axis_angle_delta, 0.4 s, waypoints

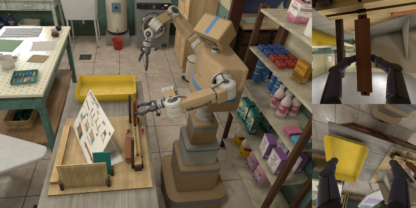R 422 -299 297, 19 6 -98, -26 97 1, 126, tips 0 -74 146, 0 74 147. L 495 90 179, 92 -11 -37, 12 99 0, 28, tips 0 22 145, 0 -22 146. Base. Camera 558 1317 1173, -12 -79 -61, -99 12 4

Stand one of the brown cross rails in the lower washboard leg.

right position: 0.0 0.0 0.0; index: 0.0 0.0 0.0
left position: 0.0 -0.2 -1.1; gripper: 1.4; thumb: 0.0 -3.0 -1.5; index: 0.0 4.4 -2.5
